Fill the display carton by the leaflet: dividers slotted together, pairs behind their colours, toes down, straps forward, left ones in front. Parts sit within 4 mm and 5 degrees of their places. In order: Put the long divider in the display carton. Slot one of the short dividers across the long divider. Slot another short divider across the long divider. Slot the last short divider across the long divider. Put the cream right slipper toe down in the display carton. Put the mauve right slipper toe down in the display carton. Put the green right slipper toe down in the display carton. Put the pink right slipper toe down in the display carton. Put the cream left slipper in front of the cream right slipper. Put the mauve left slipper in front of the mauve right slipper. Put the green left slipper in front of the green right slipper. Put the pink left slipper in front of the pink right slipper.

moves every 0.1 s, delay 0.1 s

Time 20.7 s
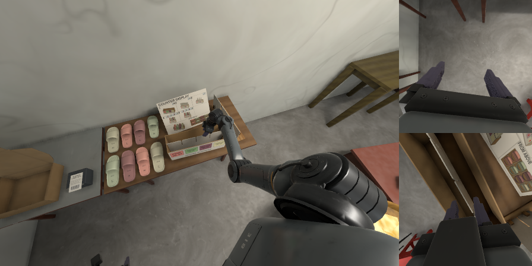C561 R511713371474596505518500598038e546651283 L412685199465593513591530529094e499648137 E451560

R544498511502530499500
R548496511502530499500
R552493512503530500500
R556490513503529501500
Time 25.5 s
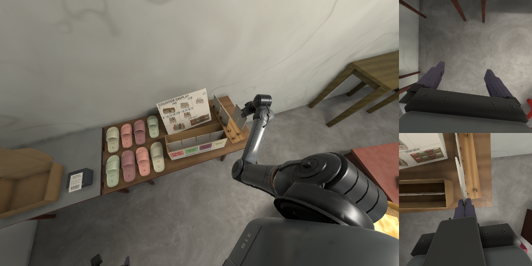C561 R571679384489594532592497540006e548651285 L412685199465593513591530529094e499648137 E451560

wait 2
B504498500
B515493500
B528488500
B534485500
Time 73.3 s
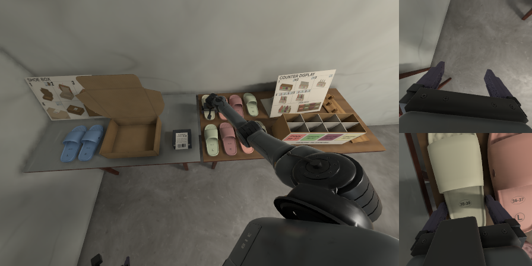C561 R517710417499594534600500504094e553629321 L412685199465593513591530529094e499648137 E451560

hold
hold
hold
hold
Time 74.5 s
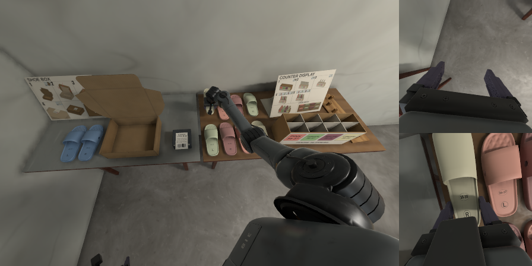C561 R518688414499594534600500504062e557635315 L412685199465593513591530529094e499648137 E451560

R499438501
R499448500
R500462500
R500478500
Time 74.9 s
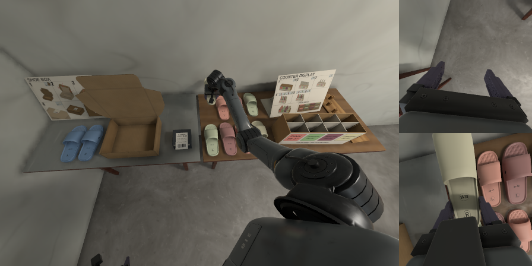C561 R517664414499594534600500504062e551633316 L412685199465593513591530529094e499648137 E451560

R500491500
hold
hold
hold
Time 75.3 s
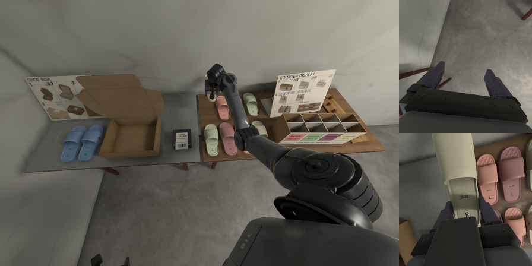C561 R518660414499594534600500504062e550633317 L412685199465593513591530529094e499648137 E451560

B495498498
B487496496
R502500500 B479493493
B471491489
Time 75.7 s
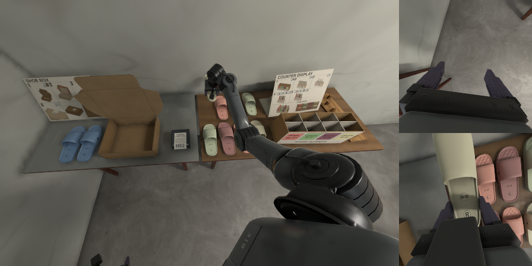C561 R517660414499594534600500504062e550632317 L412685199465593513591530529094e499648137 E451560

B462488486
B455486484
B449484482
B444482480
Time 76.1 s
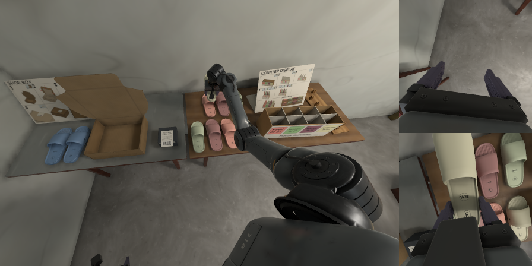C561 R517660414499594534600500504062e550632317 L412685199465593513591530529094e499648137 E451560

B441481478
B438481477
B436480477
B435480477
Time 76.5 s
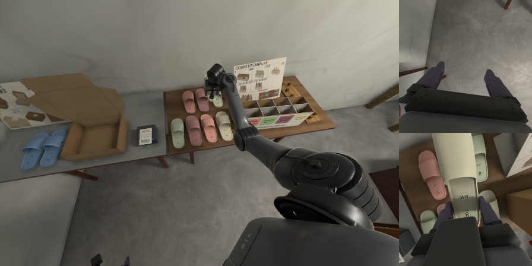C561 R517660414499594534600500504062e550632317 L412685199465593513591530529094e499648137 E451560

B435480477
B437480477
B440481478
B444483480
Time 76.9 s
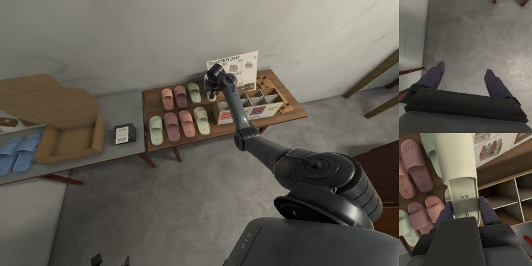C561 R518660414499594534600500504062e550632317 L412685199465593513591530529094e499648137 E451560

B450484482
B456486484
B463488486
B470490489
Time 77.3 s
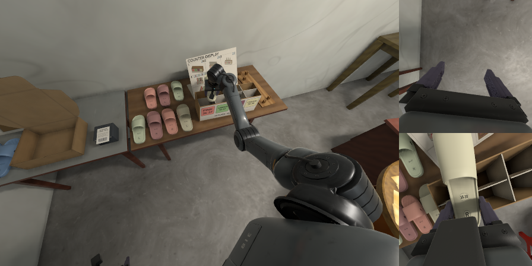C561 R518660414499594534600500504062e550632317 L412685199465593513591530529094e499648137 E451560

B478493492
B487496495
hold
hold
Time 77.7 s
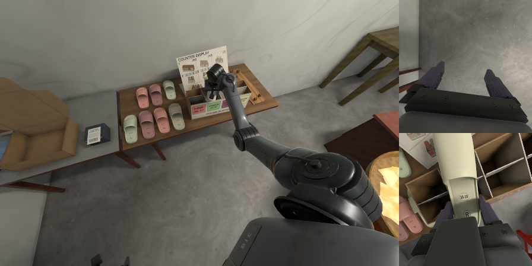C561 R518660414499594534600500504062e550632317 L412685199465593513591530529094e499648137 E451560

hold
hold
hold
hold
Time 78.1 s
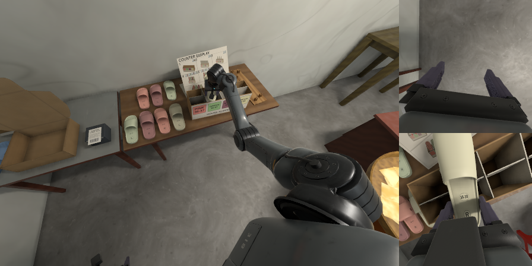C561 R517660414499594534600500504062e550632317 L412685199465593513591530529094e499648137 E451560

hold
R499495506502493498500
R501490511504485496500
R507485515505478494500
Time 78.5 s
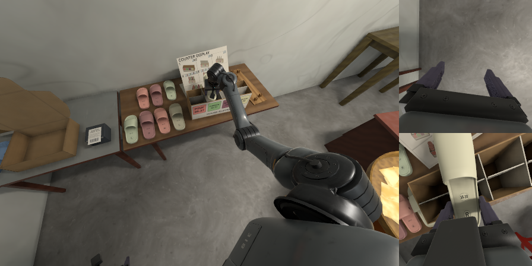C561 R517658416498593537599496515062e551631319 L412685199465593513591530529094e499648137 E451560

R513484515507475492500
R516483514508474490500
R517484513508473489500
R516484513508473489500
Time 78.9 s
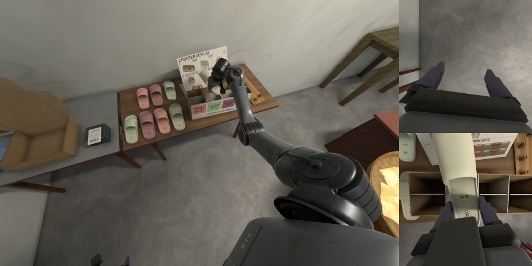C561 R524651422495589545583479551062e556628322 L412685199465593513591530529094e499648137 E451560

R515485513508474489500
R515486512508475488500
R515486512508475487500
R514486512509475487500
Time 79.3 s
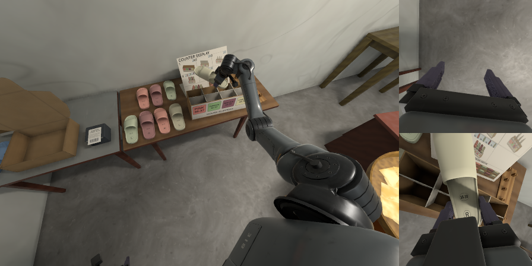C561 R530645428491585553552458575062e565624326 L412685199465593513591530529094e499648137 E451560

R514485512509476487500
R514485511509476486500
R514486511509476485500
R514487511510477485500
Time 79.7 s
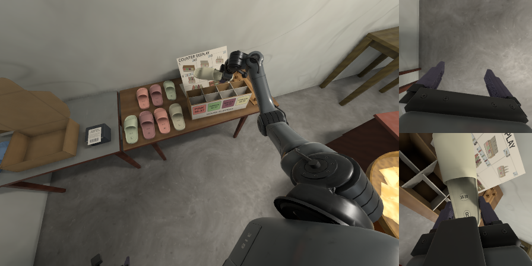C561 R536639433488579560510441580062e577618329 L412685199465593513591530529094e499648137 E451560

R514486511510477484500
R513486511510477484500
R513486512511478484500
R514486511511479483500
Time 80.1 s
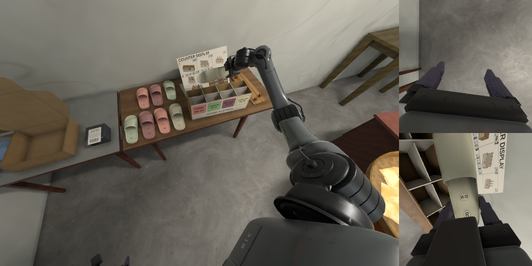C561 R542633438485572567468432566062e589610329 L412685199465593513591530529094e499648137 E451560

R514486511511479482500
R514486511511480482500
R514487511511480481500
R514487511511481481500
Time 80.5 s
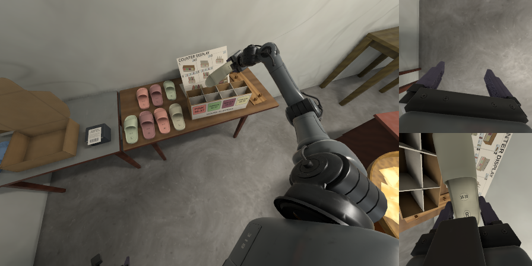C561 R549627443483565574432438539062e600602329 L412685199465593513591530529094e499648137 E451560

R515486512512481481500
R515487512512482480500
R515488512512482479500
R515488512512483479500e513481497
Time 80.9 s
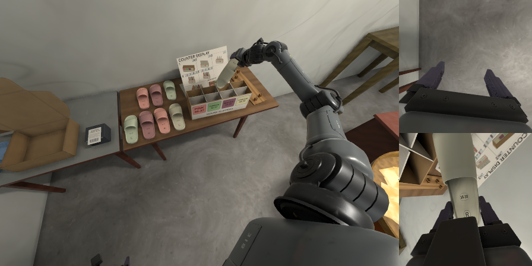C561 R555621448480557579409459506062e607592328 L412685199465593513591530529094e499648137 E451560

R517489513512484479500
R518491514513484479500
R518493514512485479500
R518495513509490485500
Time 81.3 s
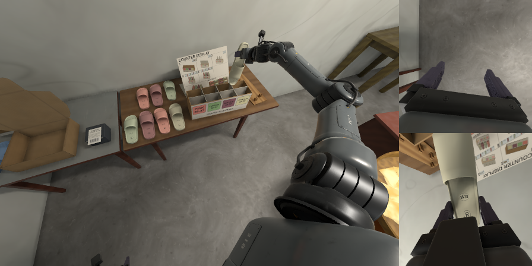C561 R563618454477549584403492478062e612583327 L412685199465593513591530529094e499648137 E451560

R517496512505495491500
R510498507502498496500
R503498503501499499500
hold
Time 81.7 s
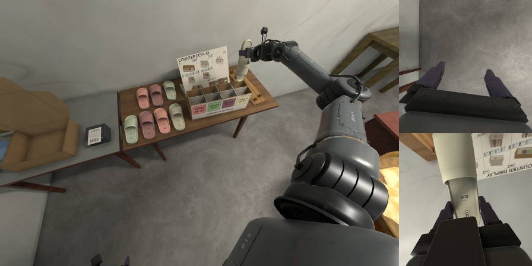C561 R567616457477547585404501473062e612581327 L412685199465593513591530529094e499648137 E451560

hold
R500500500
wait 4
R499500500
hold
hold
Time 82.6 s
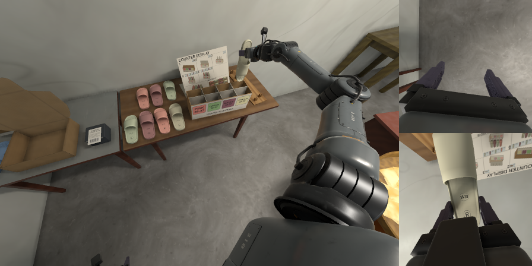C561 R567617457477547585404501473062e611581327 L412685199465593513591530529094e499648137 E451560

hold
R500512500
R499525501
R499535500
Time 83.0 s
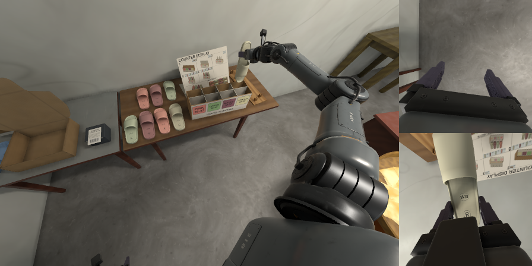C561 R567622457477547585404501473062e611584327 L412685199465593513591530529094e499648137 E451560

R500538500
R500540500
R500538500
R500537500
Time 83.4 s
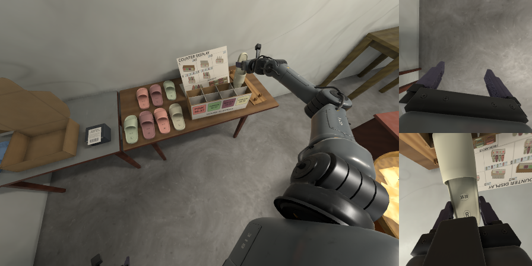C561 R567639457477547585404501473062e608594327 L412685199465593513591530529094e499648137 E451560

R500536500
R500535500
R500533500
R500527500
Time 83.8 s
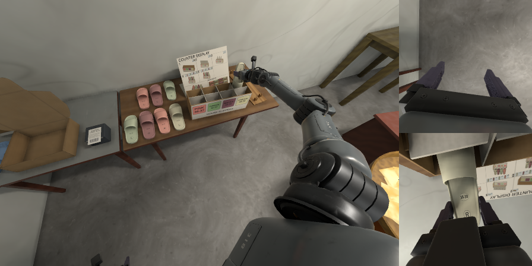C561 R567655457476546585404501473062e602603327 L412685199465593513591530529094e499648137 E451560

R500520500
R501514500
R501511500
R500506500
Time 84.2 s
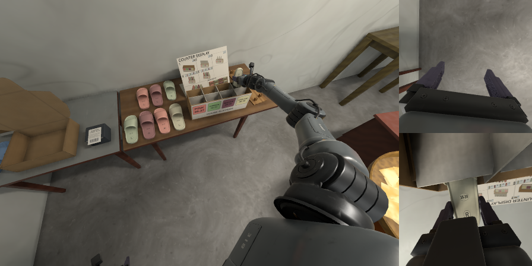C561 R567662457477547585404501473062e599606327 L412685199465593513591530529094e499648137 E451560

hold
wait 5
R501499501
hold
hold
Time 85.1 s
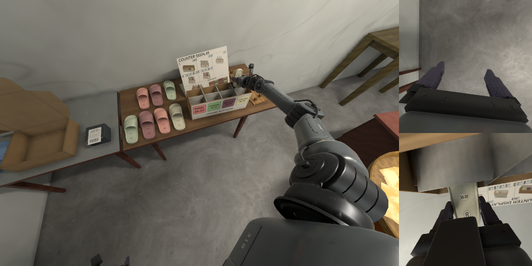C561 R567662457476547585404501473062e599607327 L412685199465593513591530529094e499648137 E451560

hold
R500500500500500500526
hold
hold
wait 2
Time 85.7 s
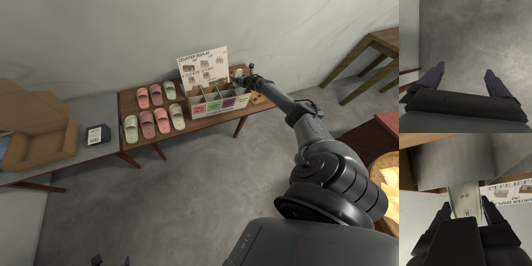C561 R567662457476547585404501473088e599607327 L412685199465593513591530529094e499648137 E451560

hold
R502497495
R505490486e524492490
R507483481e532484487
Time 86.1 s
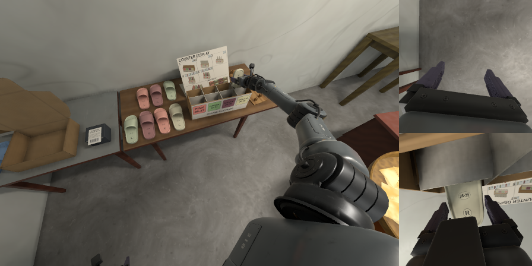C561 R568660454477547585404501473088e604605325 L412685199465593513591530529094e499648137 E451560

R506478481e531473491
R504474484e526464496
R502467490e520464497
R500458495e515472496
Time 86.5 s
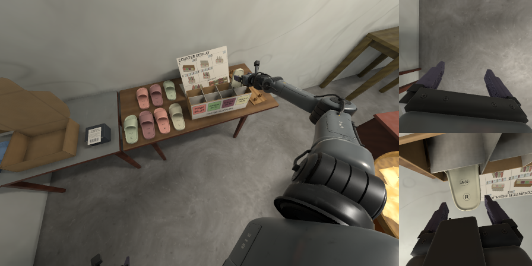C561 R570648447477546585404501473088e615591322 L412685199465593513591530529094e499648137 E451560

R500461498
R500471499
R501483500
hold
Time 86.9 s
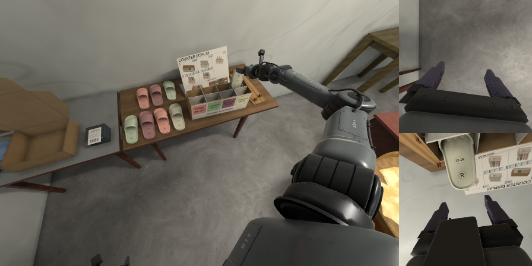C561 R570635447476547585404501473088e618587320 L412685199465593513591530529094e499648137 E451560

hold
hold
R500500500
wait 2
R499501500
hold
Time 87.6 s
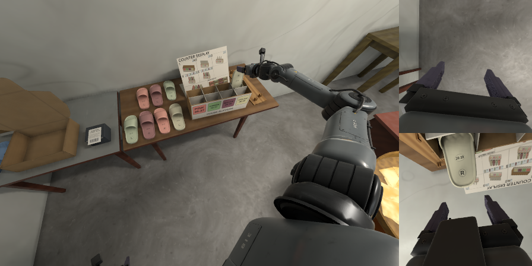C561 R570635447476547585404501473088e618587320 L412685199465593513591530529094e499648137 E451560

hold
hold
B505499500
B516497500
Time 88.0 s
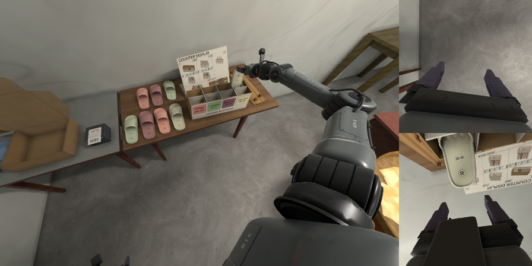C561 R570635447477547585404501473088e618587321 L412685199465593513591530529094e499648137 E451560

B530494501
B543492501
B552490501
B556489501
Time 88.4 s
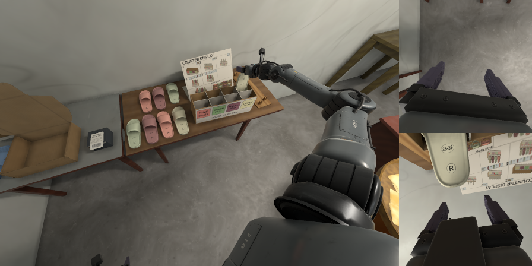C561 R570635447476547585404501473088e618587320 L412685199465593513591530529094e499648137 E451560

R500500500 B557488501
B555489501
B548491501
B538493501
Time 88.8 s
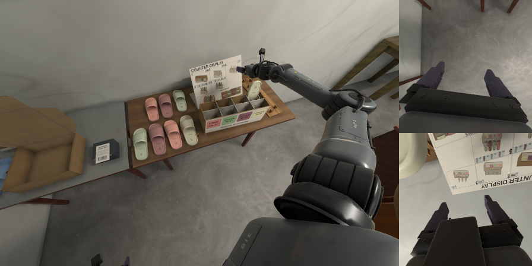C561 R570635447476546585404501473088e619588320 L412685200465593513591530529094e499648137 E451560

B525495501
B511498500
hold
hold
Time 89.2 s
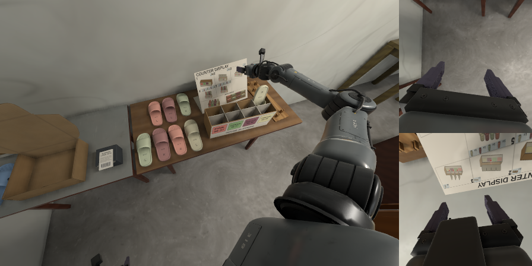C561 R570635447477547585404501473088e618587320 L412685199465593513591530529094e499648137 E451560

hold
hold
hold
hold
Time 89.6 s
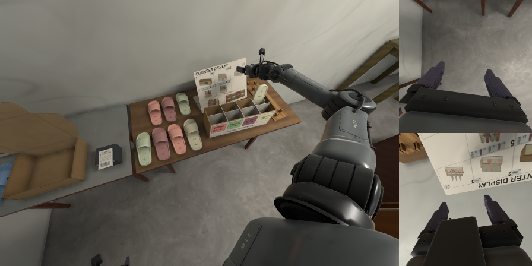C561 R570635447476547585404501473088e618588320 L412685199465593513591530529094e499648137 E451560

R490503491499502503506
R478506482497504506500
R467510473495506510500
R458512466493508513500
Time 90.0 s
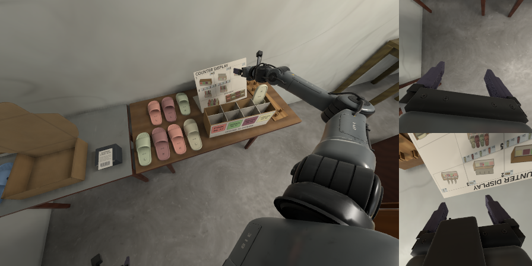C561 R561638440477548585403491478094e619591318 L412685199465593513591530529094e499648137 E451560

R453513463492509516500
R452513462492510517500
R452513462491512518500
R452513462490513519500
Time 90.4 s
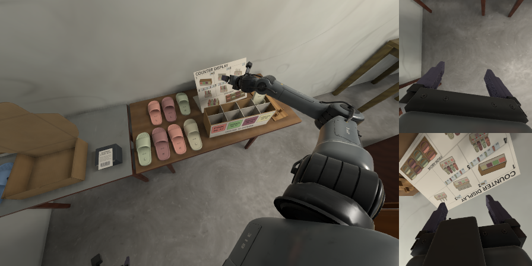C561 R541643423478553582406465497094e617600317 L412685199465593513591530529094e499648137 E451560

R453514462489514519500
R453514462488515520500
R453513463488516521500e465550491
R453513463488516520500e459552487
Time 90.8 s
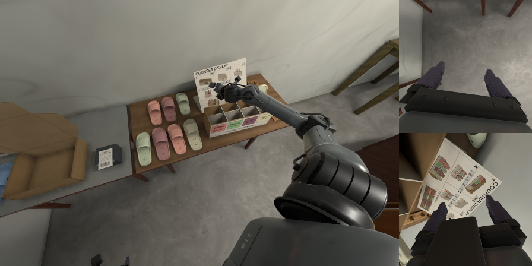C561 R520649406479560577424440525094e605618315 L412685199465593513591530529094e499648137 E451560

R455513464488517520500
R457513466487518520500
R459513467487519519500
R460513467488519518500
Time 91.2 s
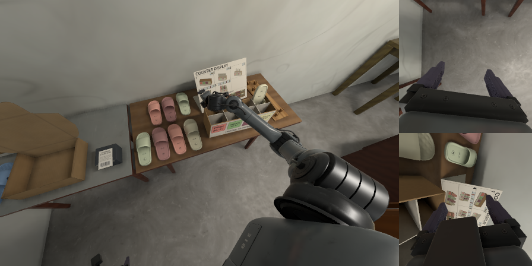C561 R501655391480568570455430555094e585637308 L412685199465593513591530529094e499648137 E451560

R462512468488520517500
R463512469487521517500
R463512470487521516500
R463512470488521516500
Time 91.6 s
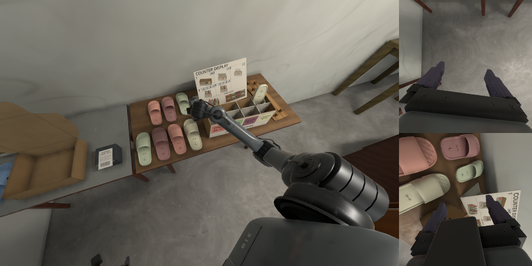C561 R484660377482576562494436577094e570644303 L412685199465593513591530529094e499648137 E451560

R465513470488522515500
R466513471488522514500
R465513471488523514500
R466513471488523513500
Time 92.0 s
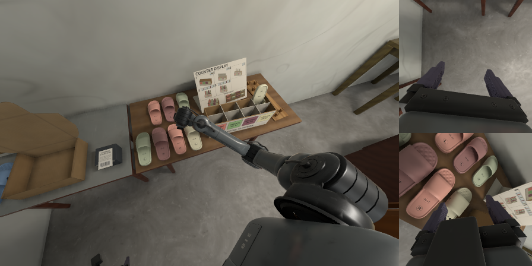C561 R468666364484583553535454582094e557645301 L412685199465593513591530529094e499648137 E451560

R467514472488523512500
R467515472488524511500
R468517473488525511500
R469518474489525510500
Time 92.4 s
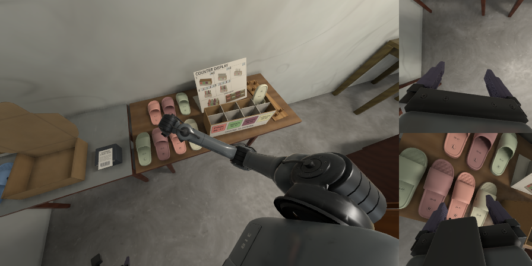C561 R454672351487589543570477568094e544644298 L412685199465593513591530529094e499648137 E451560

R471521474489525509500
R472523476489525508500
R474530477490522507500
R477536480493517505500
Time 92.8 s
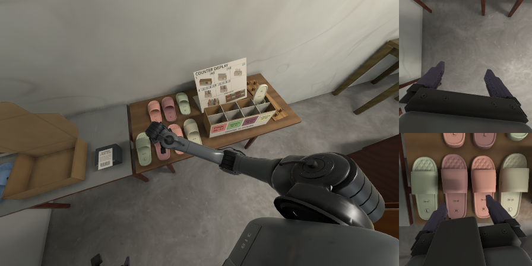C561 R441683341490594532592496540094e530643292 L412685199465593513591530529094e499648137 E451560

R485534486496510503500
R492525493
R497513498
hold
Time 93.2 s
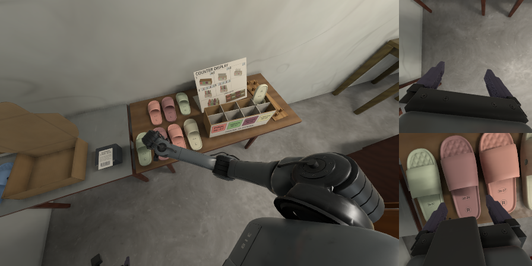C561 R437694337490595530595500531094e525643287 L412685199465593513591530529094e499648137 E451560

R500500500
hold
hold
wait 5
R501511500
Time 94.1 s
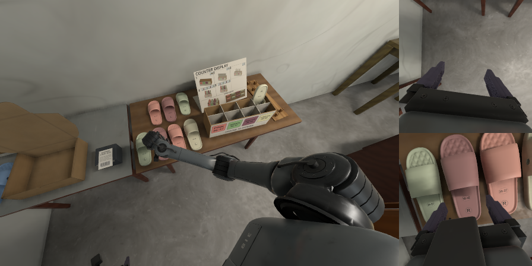C561 R437694337490595530595500531094e526643287 L412685199465593513591530529094e499648137 E451560

R501522500
R500527500
R499525500
R500522500
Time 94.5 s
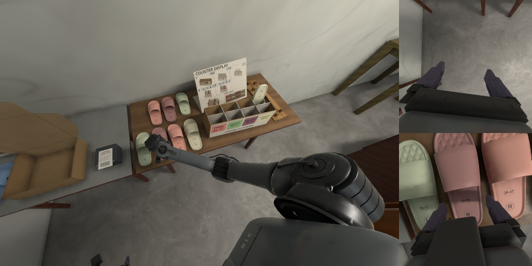C561 R437705337490595529595500531094e524643285 L412685199465593513591530529094e499648137 E451560

R500518500
R500510500
hold
R500500500
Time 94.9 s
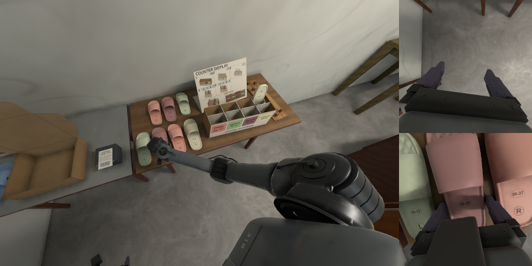C561 R437710337490595530595500531094e523642285 L412685199465593513591530529094e499648137 E451560

hold
hold
hold
R500500500500500500464
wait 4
